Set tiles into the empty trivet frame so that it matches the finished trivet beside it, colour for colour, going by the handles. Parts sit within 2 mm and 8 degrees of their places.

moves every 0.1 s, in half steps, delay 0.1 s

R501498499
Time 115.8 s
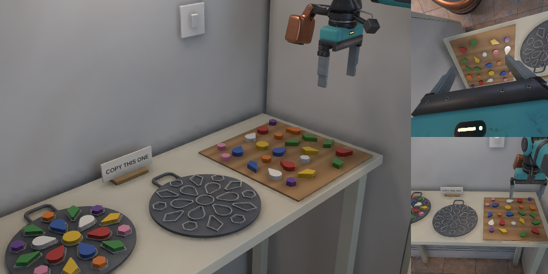C525 R573589514500600500426500432110

E496510
E485536
E472569
E461596
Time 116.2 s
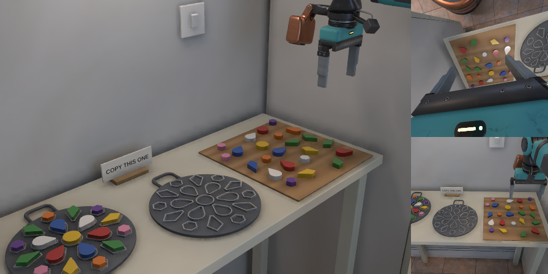C525 R573589514500600500426500432110

E457605
E463592
E475561
hold
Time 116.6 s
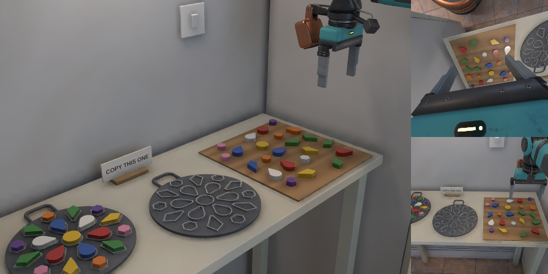C525 R573589514500600500426500432110

hold
hold
hold
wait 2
R499502501500500500460
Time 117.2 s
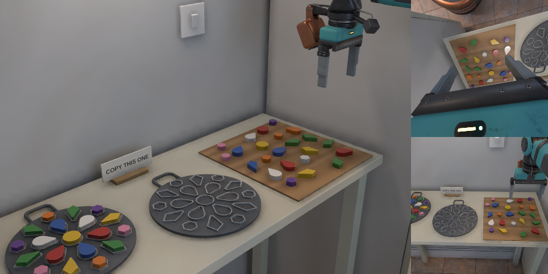C525 R573589514500600500426500432110

R490512507500500500460
R474534522500498500460
R452556537500498500460
R433580552
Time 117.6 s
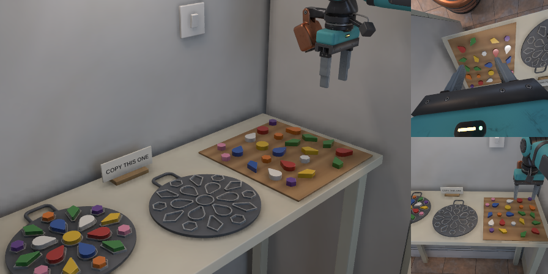C525 R571592516500600500427500432056

R419596564500496500500
R413604569
R412608571501496501500
R410608571501496501500
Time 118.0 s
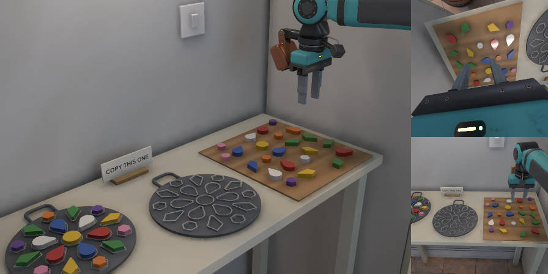C525 R558608526501600499428500431045

R409610571501496501500
R409610571501496501500
R414608567501496501500
R428598555
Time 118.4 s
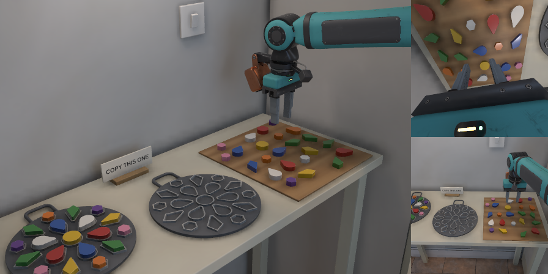C525 R543626538501600500429500429045

R446586542
R469562525501498501500
R486538511
R496516504
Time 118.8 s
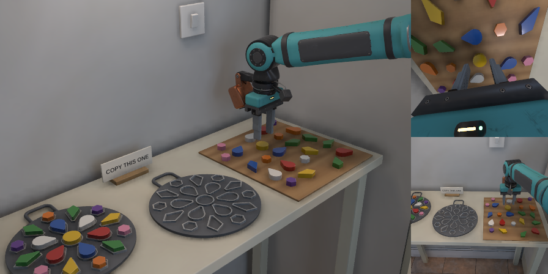C525 R534640545501600500430500428045

R500504500
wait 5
R504496499
hold
hold
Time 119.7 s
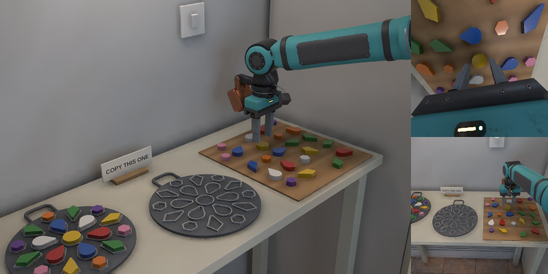C525 R534641545500600500430500428045

hold
hold
R503504500
R501512499
R501522499
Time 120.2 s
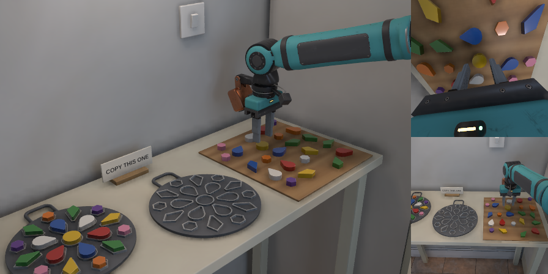C525 R534641545500600500430500428045

R501526499
R503524500
R501518501
hold
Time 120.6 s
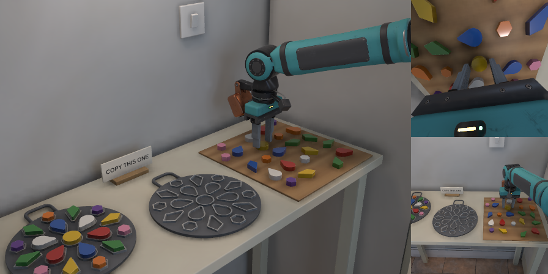C525 R534645545500600500430500428045

hold
hold
R501498499500500500460
R501498499500500500460
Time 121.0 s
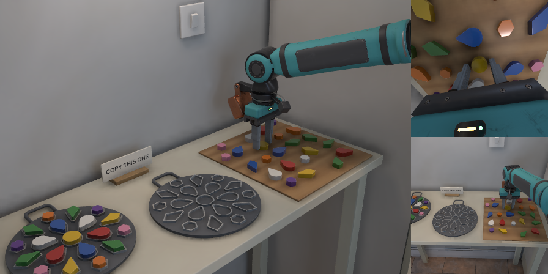C525 R534646545500600500430500428044

R501498499500500500465
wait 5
R503488500
R501478499
R499462493
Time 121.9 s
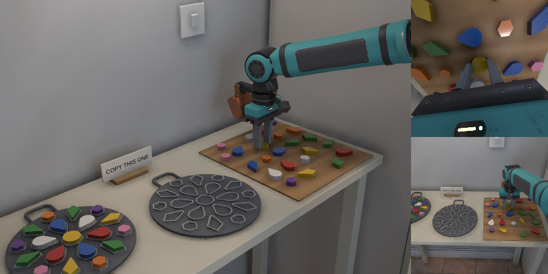C525 R534646545500600500430500428034

R493450481
R477450456500498500500
R462458429
R444474399500496500500
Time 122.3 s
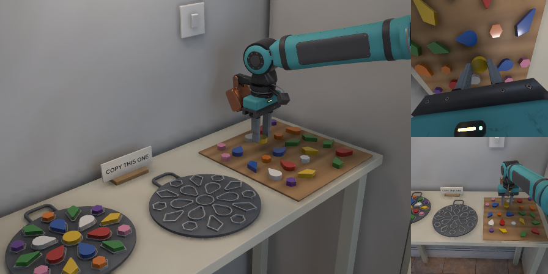C525 R532639541500600500431500428034

R431486378499494501500
R424494368499494501500
R421496363499494501500
R423496362
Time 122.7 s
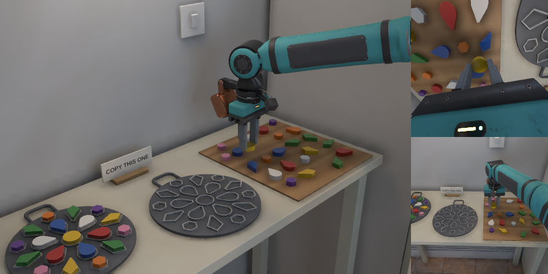C525 R520637522500600501433501426034

R423498360499494501500
R422500361
R421506362498494501500
R422512364
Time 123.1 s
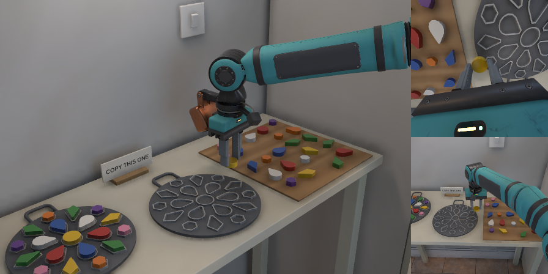C525 R508637500500600501435501424034

R428516369498494501500
R440516391
R454516416498496501500
R472512450
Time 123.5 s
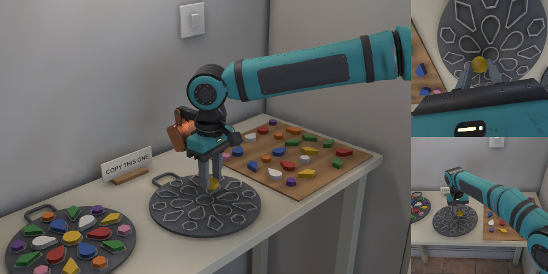C525 R496640480500600501437501422034

R487506474
hold
R500498497
hold
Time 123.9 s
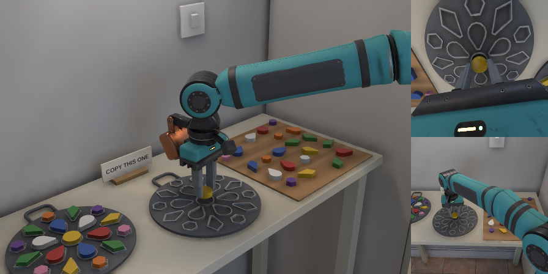C525 R493641475500600500438500422034

hold
R503502500
R504508499
R504514499
R504516499
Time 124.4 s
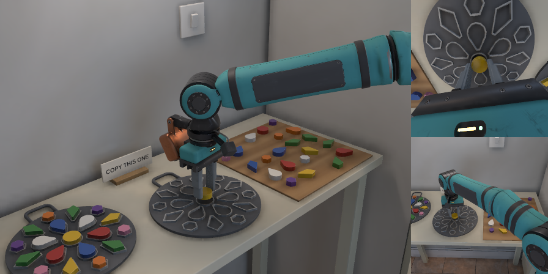C525 R493642475500600500438500422034

R504516499
R503514500
R503510500
R502508499
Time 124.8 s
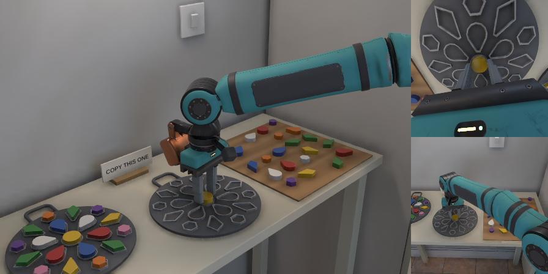C525 R493645475500600500438500422034

hold
hold
R502500499500500500514
R502498499500500500507
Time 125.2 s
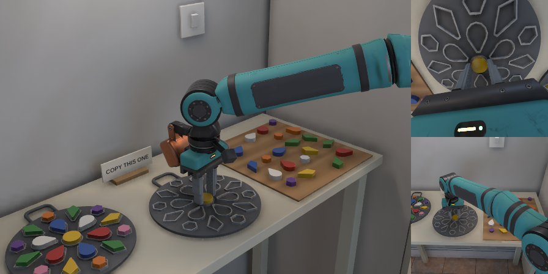C525 R493646475500600500438500422036

R503496500
hold
hold
hold
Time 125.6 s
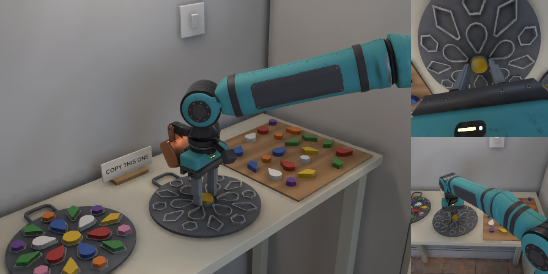C525 R493646475500600500438500422041

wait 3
R503488500
R503478500500498500500
R505462506500494500500
R508450517500488500500
R519450544500470500500
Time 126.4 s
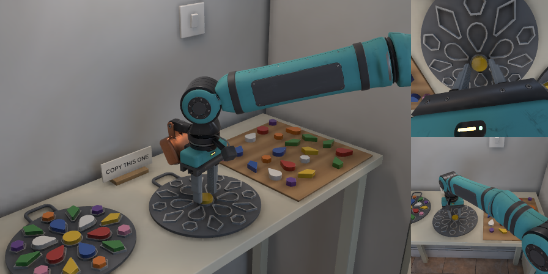C525 R493644476500600500438500421041

R530458573500450500500
R540474603500430500500
R548486625499416498500
R552494637500408500500
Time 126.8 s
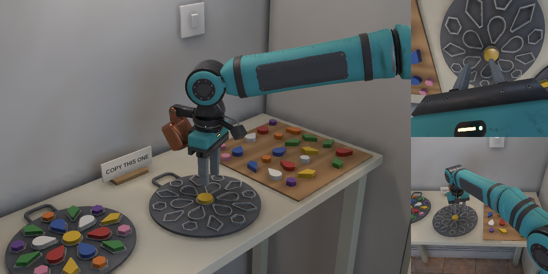C525 R497637485500600500458500409041

R554496640500404500500
R557500642500402500500
R555504642500402500500
R554510639500404500500
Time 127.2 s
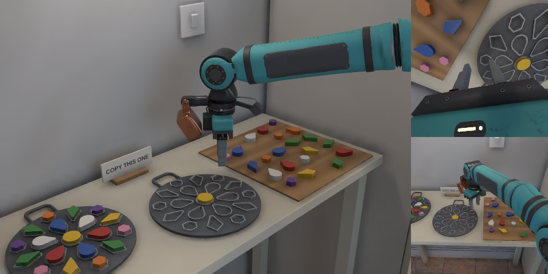C525 R505637507500600500509500400041

R551514633502406500500
R544516611502416501500
R534516584503430499500
R523512551501454498500
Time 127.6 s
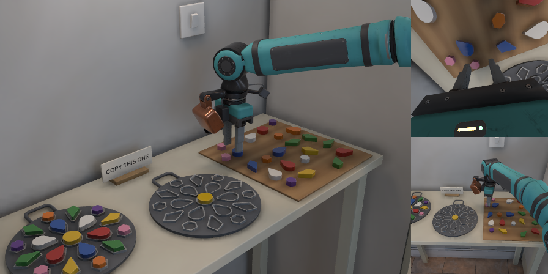C525 R513639529499600499558500418041

R512508526501474498500
R507502510
hold
hold
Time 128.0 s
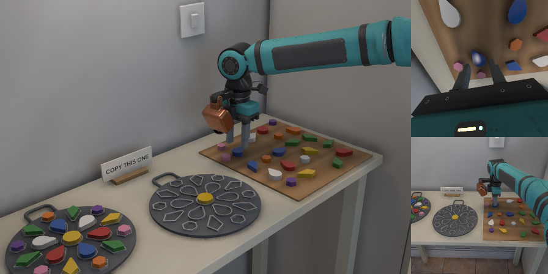C525 R515641535500600500573500432041

hold
R503506500
R503514500500498500500
R504522502
R504524502
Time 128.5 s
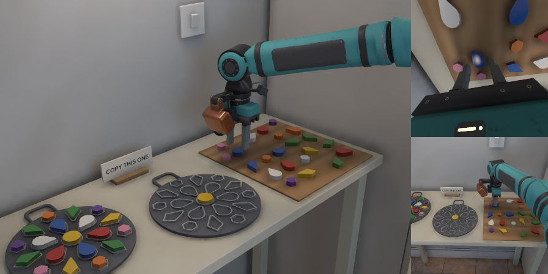C525 R516643536500600500574500432041

R503522500
R503516500
hold
hold
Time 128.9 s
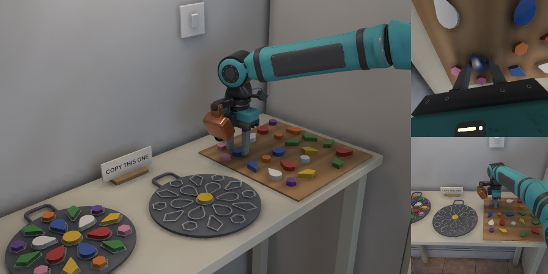C525 R516646536500600500574500433041

hold
R503498500500500500460
hold
hold
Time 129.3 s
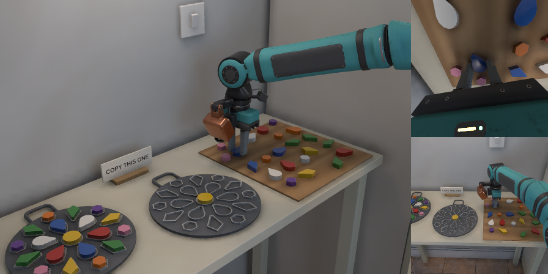C525 R516647536500600500574500433030

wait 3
R501488499
R501478499
R500460494500506500500
R495450488500514503500
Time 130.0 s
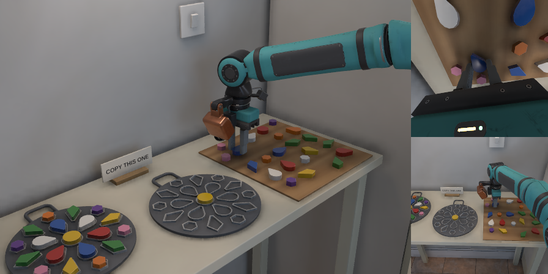C525 R516645536501600500574500433030

R483450469499534501500
R469460450500556500500
R455474429500580500500
R444486413500596500500
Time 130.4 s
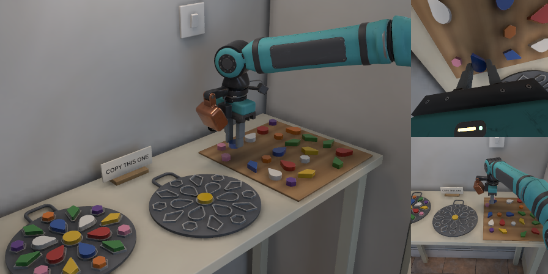C525 R512638531500600500559500419030

R440494405500604500500
R438496401499608502500
R438496403499610502500
R438496403500610502500
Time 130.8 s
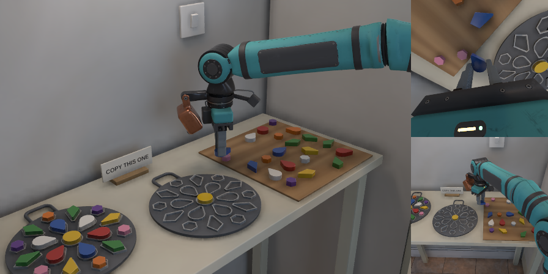C525 R502637516501600500505500400030

R440500403500610502500
R437504402500610500500
R439510403500610500500
R442514408500608500500
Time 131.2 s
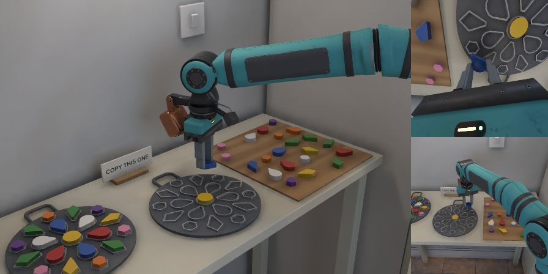C525 R492638500500600500446500416030

R453516423500596500500
R464516442499578501500
R479510464499552502500
R492506482499530502500
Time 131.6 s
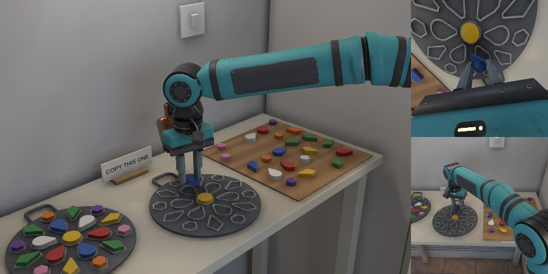C525 R484641488500600500412500453030

hold
R501500498
R500498500500502500500
hold
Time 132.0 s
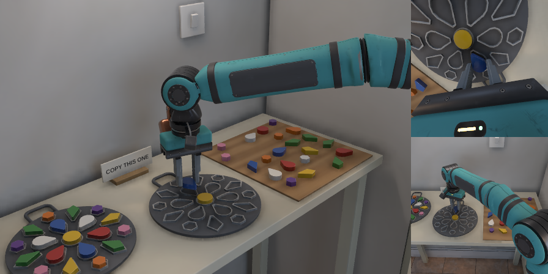C525 R483642486500600500408500461030

R503496499
hold
R504500500
R502506501
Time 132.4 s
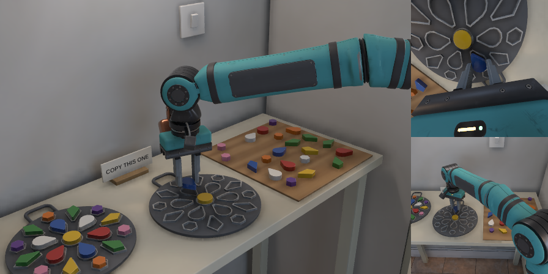C525 R483642486500600500408500462030

R502512501
R502514501
R502514501
R502514501
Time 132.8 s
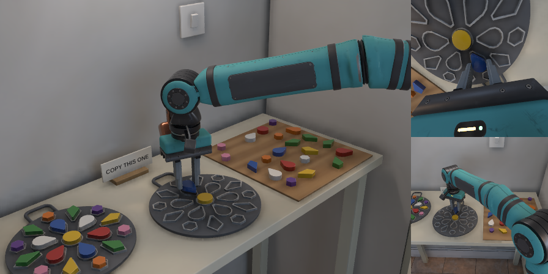C525 R483644487500600500408500462030

R503512499
R503508499
R503506499
hold
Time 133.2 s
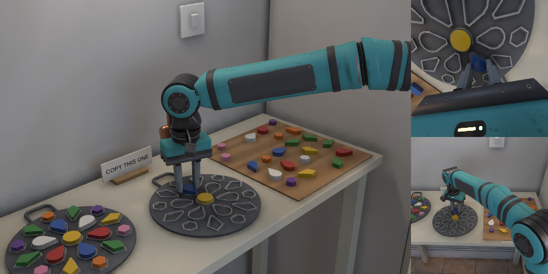C525 R483646487500600500408500462030

hold
R503498499500500500515
R503498499500500500507
hold
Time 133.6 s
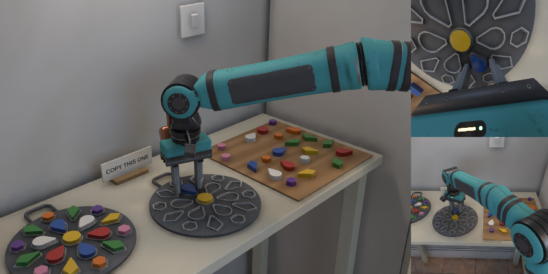C525 R483647487500600500408500462045

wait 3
R502496501
hold
hold
R503488499
R504476500
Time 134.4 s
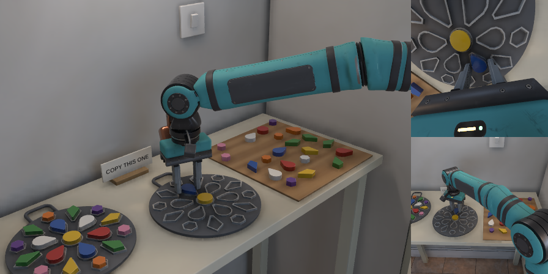C525 R483646487500600500408500462037

R510460502
R522448505499496502500
R552448515499488502500
R585456525500480500503
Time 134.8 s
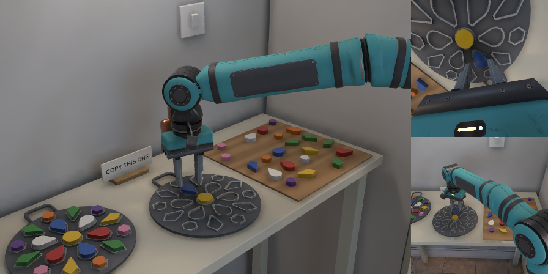C525 R485641487500600500408500461037

R620472535500474500500
R640486540500468500500
R654496542500466500500
R658502546502464501500
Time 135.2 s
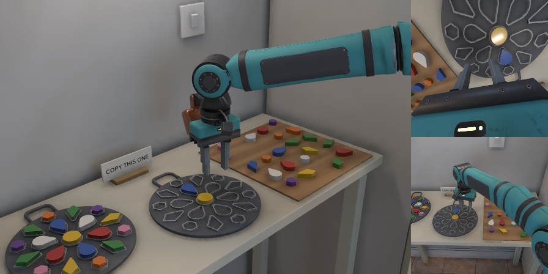C525 R503637493500600499415500448040

R657510545503464499500
R652516543501464498500
R628518536501468498500
R598516526500474500500
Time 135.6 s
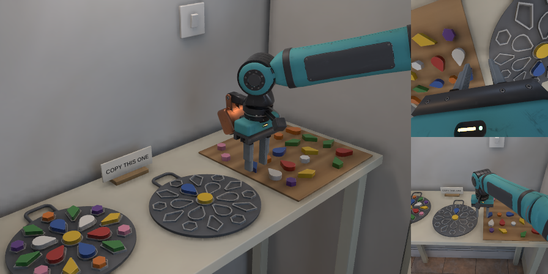C525 R527639500500600500427500432040

R560512516500482500500
R531506509
hold
hold
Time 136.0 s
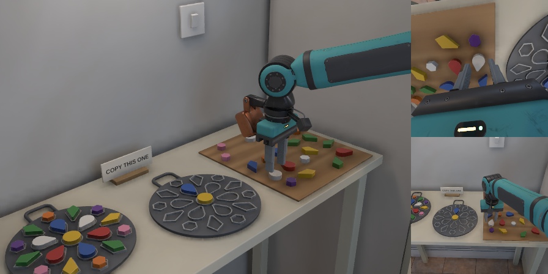C525 R537641503500600500434500425040

hold
R504504499
R504514499
R503522500
R503526500
